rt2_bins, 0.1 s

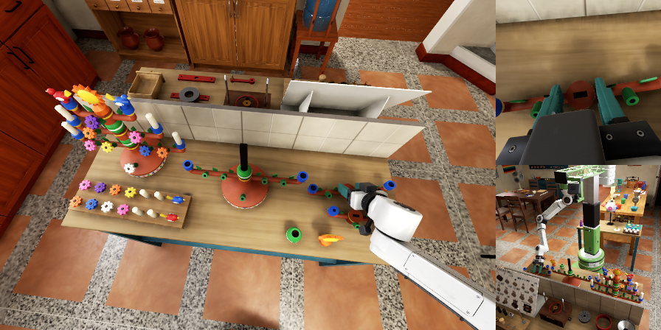R 861 -24 48, 59 25 -76, 39 -92 -1, 50. Base. Head 20 63. Camera 502 217 720, 43 16 -89, 35 -94 0

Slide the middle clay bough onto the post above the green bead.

0 128 129 127 128 128 128 119 128 128 128 128 128
